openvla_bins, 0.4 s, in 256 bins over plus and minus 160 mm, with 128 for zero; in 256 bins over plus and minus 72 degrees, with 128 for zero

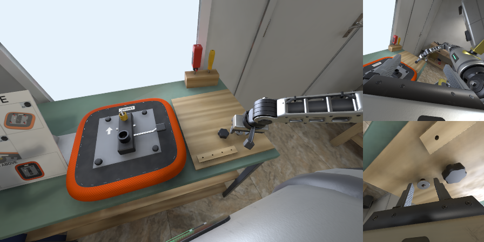R 246 44 594, 4 34 94, -99 -9 8, 51. L -346 32 105, 83 -37 40, 55 51 -66, 110. Base. Head -21 50. Camera 517, 0 -64 -77

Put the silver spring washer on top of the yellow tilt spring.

128 128 128 128 128 129 1 128 128 128 128 128 128 255 128 128 128 128 128
